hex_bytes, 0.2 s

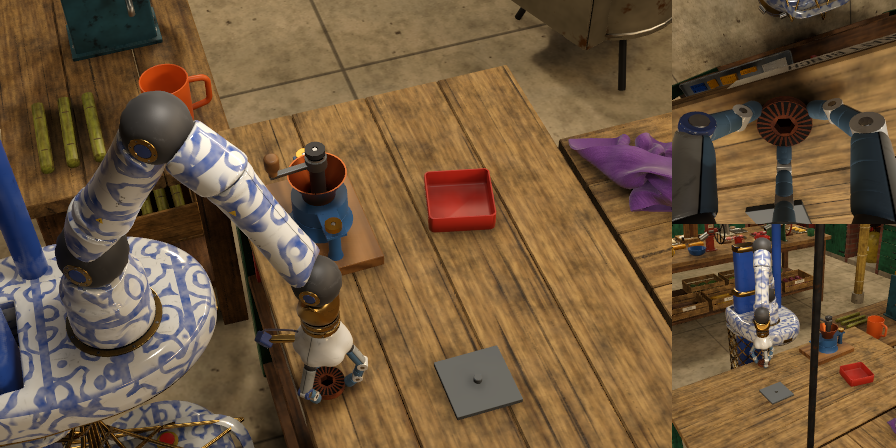R -92 1481 1005, 0 100 0, 50 0 87, 52, tips 0 -34 146, 30 17 146, -30 17 146. Base. Camera 2295, -4 74 67, 100 5 0

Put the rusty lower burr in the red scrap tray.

8048087A0800800800BC7800800800800800800800800800800800800
